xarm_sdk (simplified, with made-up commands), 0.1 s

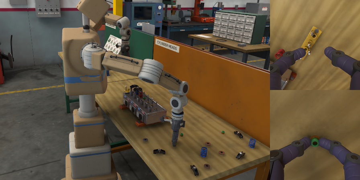R 414 -429 18, 0 0 -100, 56 83 0, 11, tips 0 -14 146, 0 13 146. L 327 376 231, 0 0 -100, 71 70 0, 30, tips 0 23 146, 0 -23 147. Base. Camera -91 -1448 750, 25 90 -37, 97 -26 3
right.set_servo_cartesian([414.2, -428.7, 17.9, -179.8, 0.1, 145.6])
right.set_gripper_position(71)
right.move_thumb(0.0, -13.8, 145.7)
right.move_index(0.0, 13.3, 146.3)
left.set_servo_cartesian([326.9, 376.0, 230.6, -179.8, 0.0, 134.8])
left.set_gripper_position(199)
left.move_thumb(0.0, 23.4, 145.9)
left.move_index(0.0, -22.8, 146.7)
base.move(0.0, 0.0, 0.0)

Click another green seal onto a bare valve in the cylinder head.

right.set_servo_cartesian([414.3, -428.6, 17.7, -179.8, 0.1, 145.6])
right.set_gripper_position(0)
right.move_thumb(0.0, -7.1, 143.8)
right.move_index(0.0, 4.6, 143.1)
left.set_servo_cartesian([326.9, 375.8, 230.7, -179.7, 0.0, 134.8])
left.set_gripper_position(202)
left.move_index(0.0, -23.0, 146.8)
base.move(0.1, 0.0, 0.0)
